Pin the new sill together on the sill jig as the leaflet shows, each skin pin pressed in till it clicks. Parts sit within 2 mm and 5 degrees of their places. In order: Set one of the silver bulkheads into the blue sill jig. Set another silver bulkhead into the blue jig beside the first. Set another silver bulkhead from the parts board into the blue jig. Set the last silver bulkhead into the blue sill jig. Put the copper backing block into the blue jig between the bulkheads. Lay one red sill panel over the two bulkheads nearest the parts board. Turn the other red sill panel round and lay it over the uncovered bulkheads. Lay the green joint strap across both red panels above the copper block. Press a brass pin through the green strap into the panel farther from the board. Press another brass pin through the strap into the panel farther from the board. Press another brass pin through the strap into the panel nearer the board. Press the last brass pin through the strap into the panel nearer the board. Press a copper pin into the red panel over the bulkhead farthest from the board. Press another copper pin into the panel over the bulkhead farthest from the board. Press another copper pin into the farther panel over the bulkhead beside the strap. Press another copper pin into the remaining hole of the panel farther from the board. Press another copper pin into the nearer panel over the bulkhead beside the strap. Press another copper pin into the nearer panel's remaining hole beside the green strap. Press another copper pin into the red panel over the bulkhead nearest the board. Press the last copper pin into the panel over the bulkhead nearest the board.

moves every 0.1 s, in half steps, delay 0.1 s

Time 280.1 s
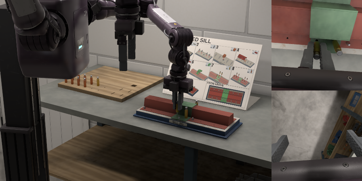C520 R492594552500600500517500598110e419520527 L539676671500600500584500445011e506580731

L498514499
L498516499
L497518501
L497522501
L497522501
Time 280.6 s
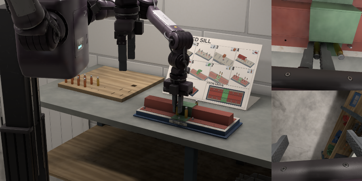C520 R492594552500600500517500598110e420520527 L539679671500600500584500445011e506581730

L497526501
L497528501
hold
L497514503
L497506503
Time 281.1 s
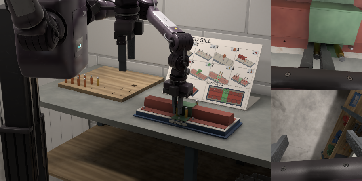C520 R492594552500600500517500598110e420520527 L539680671500600500583500445011e507582730

L497502501
L497498501
L497496501
hold
hold
L497496501500500500516
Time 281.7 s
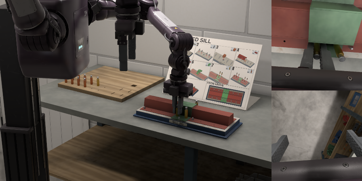C520 R492594552500600500518500598110e419520527 L539680671500600500583500445011e506582730

hold
hold
hold
hold
hold
hold
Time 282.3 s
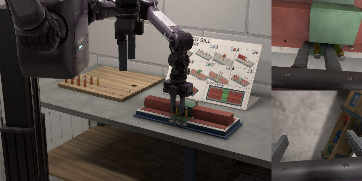C520 R492594552500600500517500598110e419520527 L539680671500600500584500445027e506582730

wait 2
L497476501
L496450501
L494430504e494464511
L487426513e489450515
L473444531e475450530
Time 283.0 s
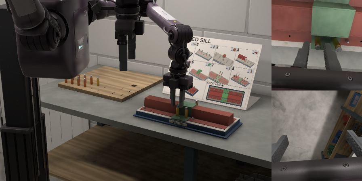C520 R492594552500600500517500598110e419520527 L538668671500600500584500445027e504574733

L455472553e460470544
L441490571
L431502583500500500500
L430504586
L430504586
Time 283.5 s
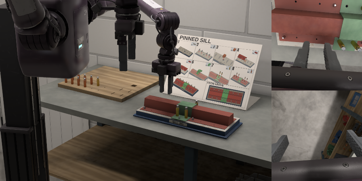C520 R492594552500600500517500598110e420520527 L524663689500600500584500445027e485573751

L428504584
L428504584
L428504584
L428504584
L428504584e368502510
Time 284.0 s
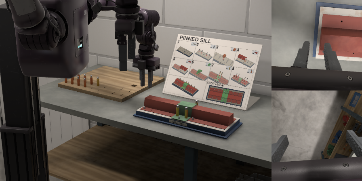C520 R492594552500600500517500598110e420520527 L504664712500600500583500445027e449580762

Re504498499 L430504584e375474497
L428504586502502501500e385452483
L428504586e399436475
L430502584e407438468
L432502585
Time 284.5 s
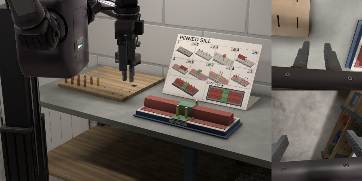C520 R492594552500600500518500598110e420520527 L484666735500600500583500444027e418567756

L430504584
L428504584
L428504584e445480463
L429502582e456486467
L430504580500502500500e475472475
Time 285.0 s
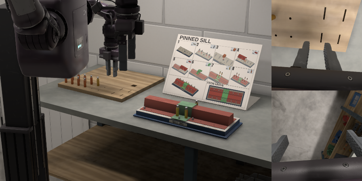C520 R492594552500600500517500598110e420520527 L465667759500600500583500444027e401560745

L435506577e502450486
L448510563e522446497
L462516544e530460506
L479522525e526482511
L488522511e520494511
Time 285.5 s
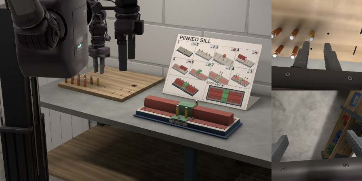C520 R492594552500600500517500598110e420520527 L450670776500600500583500444027e406550745

L495512503e511498506
Le504498501
L499500497
hold
L499500497
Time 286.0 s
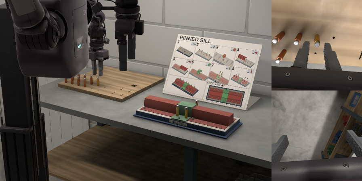C520 R492594552500600500517500598110e420520527 L450673777500600500583500444027e407550746

L499512497
L498528499
L498540499
L498544499
L498532499
